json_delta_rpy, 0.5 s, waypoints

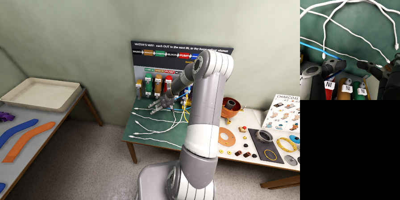R 637 -59 899, 23 10 -97, -18 98 6, 27, tips 0 -21 156, 30 125 157, 0 29 160, -30 125 157. Base. Head -8 48. Camera 18 145 1712, 66 -9 -74, -14 -99 0

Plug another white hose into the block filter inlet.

{"arm": {"position": {"x": 0.4, "y": 3.3, "z": -2.2}, "rotation": {"roll": 0.2, "pitch": 0.1, "yaw": 0.2}, "grip": 0.24, "thumb": {"thumb_x": 0.0, "thumb_y": -9.7, "thumb_z": 2.4}, "index": {"index_x": 0.0, "index_y": -0.2, "index_z": 0.4}, "middle": {"middle_x": 0.0, "middle_y": -0.2, "middle_z": -0.2}, "ring": {"ring_x": 0.0, "ring_y": 0.2, "ring_z": 0.2}}}
